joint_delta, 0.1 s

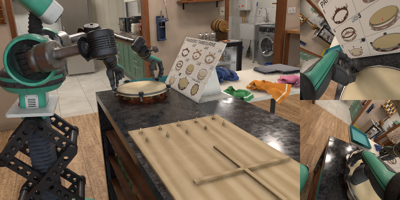R joints 108 30 -104 123 77 -42 28, 351 84 74, 4 2 -100, 31 95 3, 34, tips 15 22 125, 24 72 126, 7 72 125, -10 40 66, -22 39 60. L joints 107 39 -109 93 59 -79 96, 600 200 75, 4 1 -100, -81 -59 -4, 35, tips 15 -22 124, 23 -71 125, 6 -72 125, -10 -40 66, -22 -40 59. Torso joints 281. Base. Camera 258 -1365 444, 18 94 -30, 98 -20 -6

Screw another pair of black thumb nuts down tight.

R445504545427717490131499t500500500i500499500m500501500r500500500l500500500 L481423518410536378629500t500500500i500500500m500500500r500500500l501500500 B500500500
